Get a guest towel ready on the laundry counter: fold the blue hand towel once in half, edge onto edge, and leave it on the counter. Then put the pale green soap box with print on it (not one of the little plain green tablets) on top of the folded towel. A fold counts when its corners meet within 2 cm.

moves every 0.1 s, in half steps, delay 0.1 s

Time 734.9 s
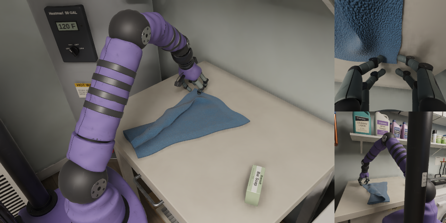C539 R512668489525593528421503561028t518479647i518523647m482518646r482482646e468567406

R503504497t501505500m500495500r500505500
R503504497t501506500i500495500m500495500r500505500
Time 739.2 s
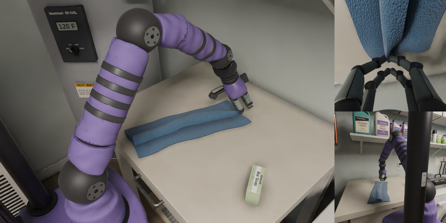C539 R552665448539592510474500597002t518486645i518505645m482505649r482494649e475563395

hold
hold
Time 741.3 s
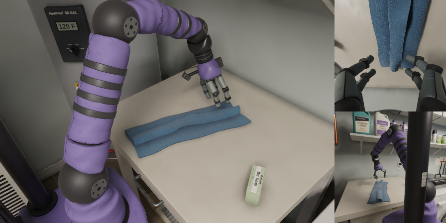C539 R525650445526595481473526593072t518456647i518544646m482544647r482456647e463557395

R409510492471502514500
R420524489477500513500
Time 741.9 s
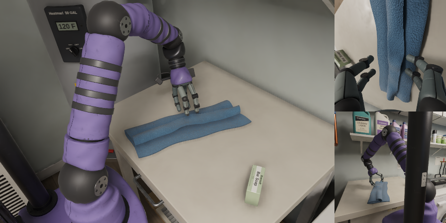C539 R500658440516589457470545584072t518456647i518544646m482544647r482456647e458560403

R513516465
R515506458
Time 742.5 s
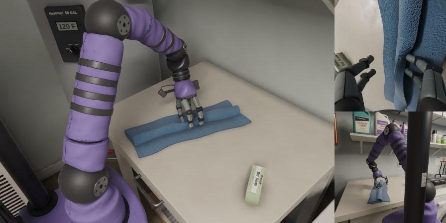C539 R504662428516589458470545584072t518456647i518544646m482544647r482456647e458557397

R513482459498500501500
R513482459
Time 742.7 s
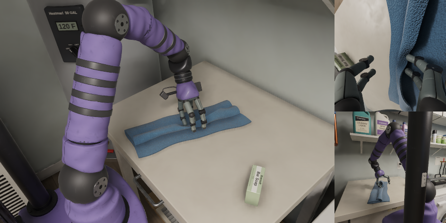C539 R506660423516589458470545584072t518456647i518544646m482544647r482456647e458555394

R514482461
R514482461
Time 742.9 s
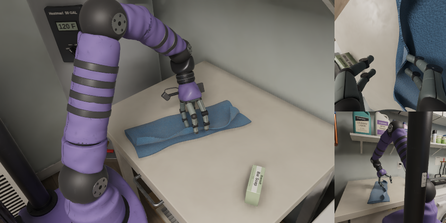C539 R507658419515589457470545584072t518456647i518544646m482544647r482456647e458553390

R513482465
R507490479
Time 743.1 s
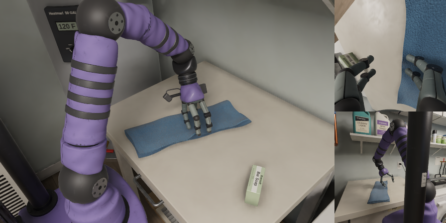C539 R509657416515589457470545584072t518456647i518544646m482544647r482456647e457552389

R502496493
hold
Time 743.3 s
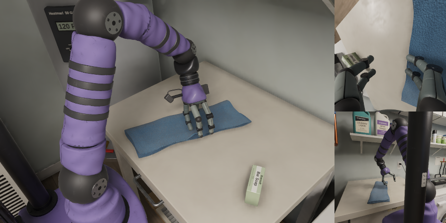C539 R509655413515589457470545584072t518456647i518544646m482544647r482456647e457552387

hold
hold
hold
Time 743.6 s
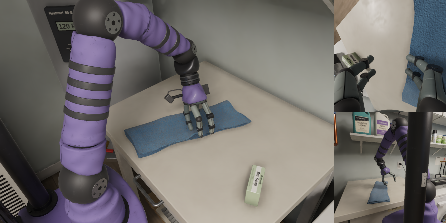C539 R510655413515589457470546584072t518456647i518544646m482544647r482456647e457552387

R501478498t500505500i500495500m500495500r500505500
R504456493502498501500
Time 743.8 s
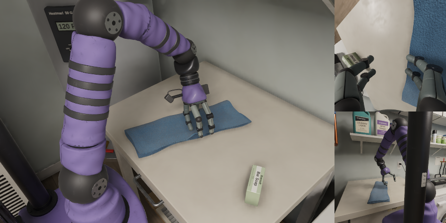C539 R510654413515589457470546584070t518457647i518543646m482543647r482457647e456551386

R512448478505488505500t500505500r500505500
R524456460509476510500t500504500i500494500m500494500r500506500
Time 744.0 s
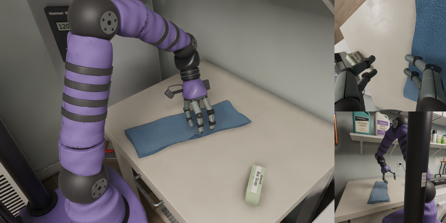C539 R511648411516590460466543583063t518460647i518540646m482540647r482460647e455549382

R534470445511470511500t500501500i500499500m500499500r500501500
R542482436513470511500
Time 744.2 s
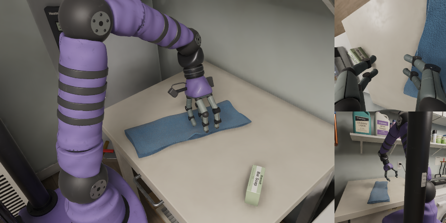C539 R514645407516592464457539581059t518462647i518538646m482538647r482463647e454548378

R544492434514470513500
R546496433514468513500
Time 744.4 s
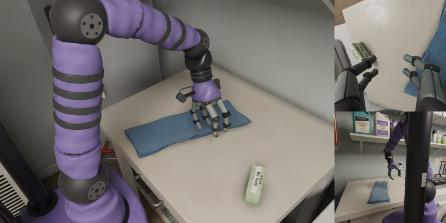C539 R519644400515594471447533578060t518462647i518538646m482538647r482462647e453546372

R545498431512468513500
R545500431512468513500
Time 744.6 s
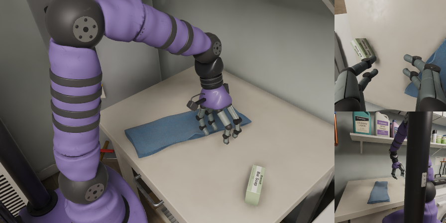C539 R524643393513596477436526572060t518462647i518538646m482538647r482462647e453545368

R546500433513468511500
R546498433513468511500
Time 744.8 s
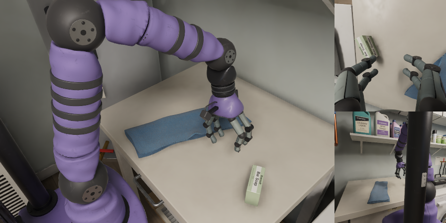C539 R529644385511598483426519565061t518462647i518538646m482538647r482462647e454545365

R545500431514468513500
R544504434512468513500
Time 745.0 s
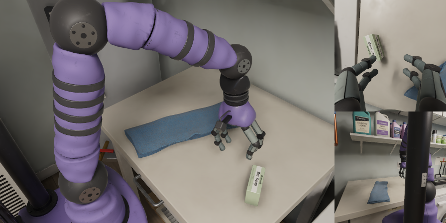C539 R534643378508599490418512557061t518462647i518538646m482538647r482462647e456545363

R541510439511468511500
R535516447511472509500
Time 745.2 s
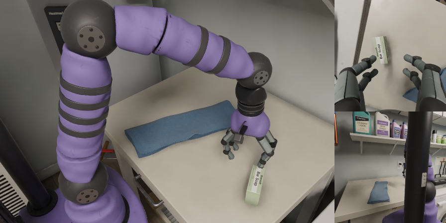C539 R539644371504600495412505547061t518462647i518538646m482538647r482462647e461546362

R523524464508484506500
R514528482502492501500
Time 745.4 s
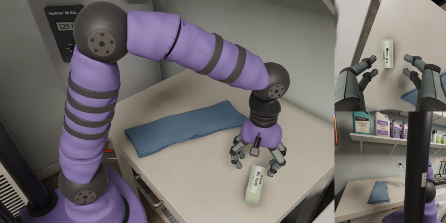C539 R542646366500600500408501539061t518462647i518538646m482538647r482462647e466548361

R505520495
hold
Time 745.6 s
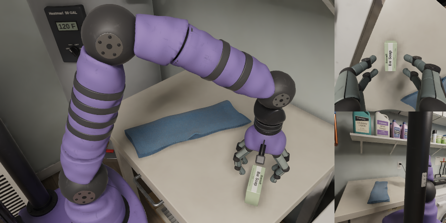C539 R543649364500600500407500537061t518462647i518538646m482538647r482462647e469549360

R498500501500500500500
hold
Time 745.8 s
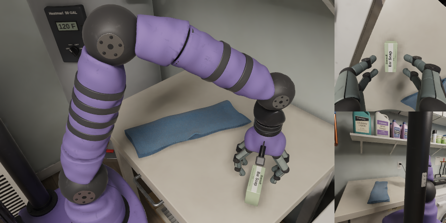C539 R543650365500600500407500536061t518462647i518538646m482538647r482462647e469549360

R500502500t500503500i500497500m500497500r500503500
R500518500500502500500t500502500
R500536500t500506499i500492499m500492499r500508499
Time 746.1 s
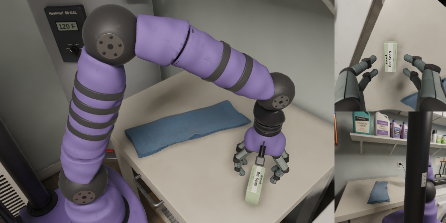C539 R543650365500600500407500536060t518462647i518538646m482538647r482462647e469549360

R499548502500502500500t500503500i500497500m500497500r500503500
R499552502500504500500t500504500i500495500m500495500r500505500
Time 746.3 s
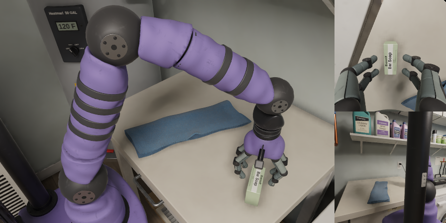C539 R543654365500600500407500537054t518464647i518535646m482535647r482465646e471550361

R498544501t501500500i500501500m500501500r500499500
R500532500i500501500m500501500r500499500
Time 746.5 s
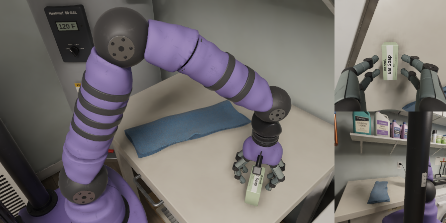C539 R543660365500600500408500539050t518467646i518533646m482533646r482467646e474551361

R500516500t500499500
R500504500
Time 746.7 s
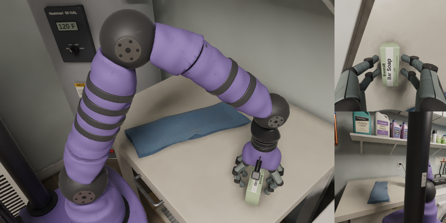C539 R543664365500600500408500539050t519467646i518533646m482533646r482467646e476552362

hold
hold
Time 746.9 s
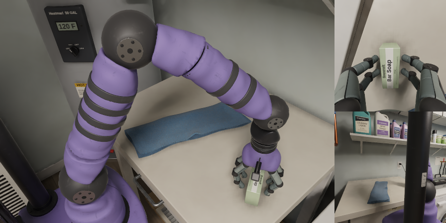C539 R543664365500600500408500539051t518467646i518533646m482533646r482467646e476552362

Rt500502500i500498500m500498500r500502500
Rt500505500i500496500m500495500r500504500
Rr500504500
Rt500505500i500496500m500495500r500505500
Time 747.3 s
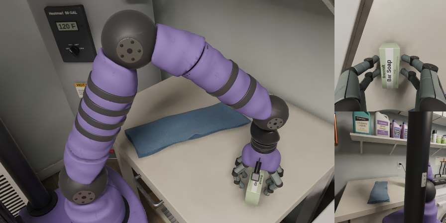C539 R543664365500600500408500539047t518468646i518532646m482532646r482468646e476552362

Rt500505500i500496500m500495500r500504500
Rt500505500i500496500m500495500r500504500
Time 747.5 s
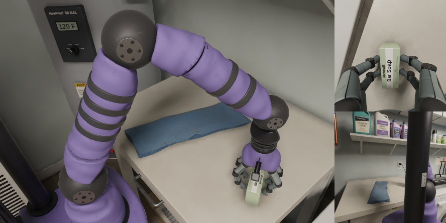C539 R543664365500600500408500539042t518471646i518530646m482529646r482470646e476552362

Rt500505500i500496500m500495500r500504500
Rt500505500i500496500m500495500r500504500
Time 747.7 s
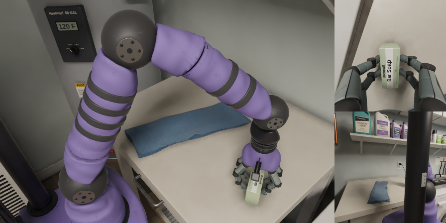C539 R543664365500600500408500539036t518475646i518527646m482526646r482473646e476552362

Rt501500500i500496500m500495500r500504500
Rt500501500i500499500m500499500r500501500
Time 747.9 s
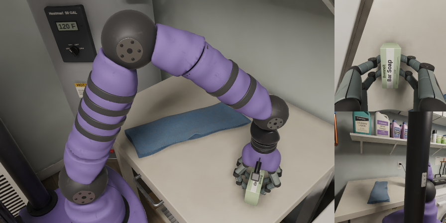C539 R543664365500600500408500539033t518477647i518526646m482524647r482475646e476552362

Rt500505498i500495498m500494498r500505498
Rt500509497i500490497m500489496r500511497
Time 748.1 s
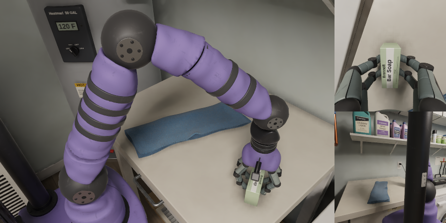C539 R543664365500600500408500539033t519476647i518525646m482524647r482475647e476552362

Rt500511497i500487497m500486496r500514496
Rt500510497i500488497m500487496
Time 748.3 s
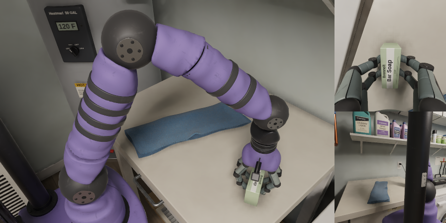C539 R543664365500600500408500539030t519478646i518524646m482523646r482476646e476552362

Ri500488497
Rt500509497
hold
R500496500
R500482500
R499466502
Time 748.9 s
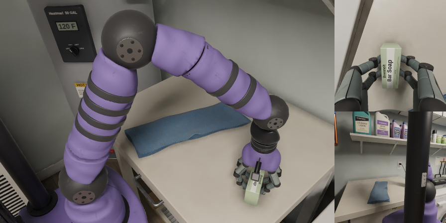C539 R543664365500600500408500539030t519478646i518524646m482523646r482476646e476552362

R489452513
R481446528
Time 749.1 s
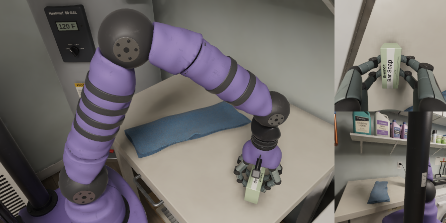C539 R543660365500600500408500539030t519478646i518524646m482523646r482477646e474551361

R467460551
R454480571
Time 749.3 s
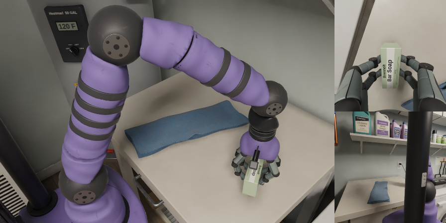C539 R541655368500600500408500539030t519478646i518524646m482523646r482477646e470549361

R446494582
R447498584
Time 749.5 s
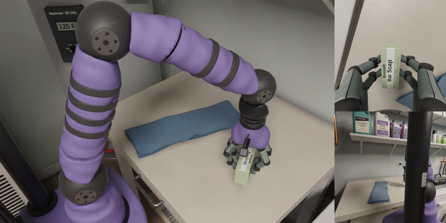C539 R536652376500600500408500539030t519478646i518524646m482523646r482477646e465548362

R447498584
R445500584
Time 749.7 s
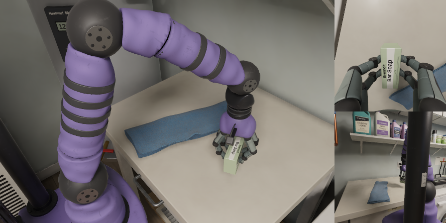C539 R528652387500600500408500539030t519478646i518524646m482523646r482477646e460546365

R447500584
R447498584
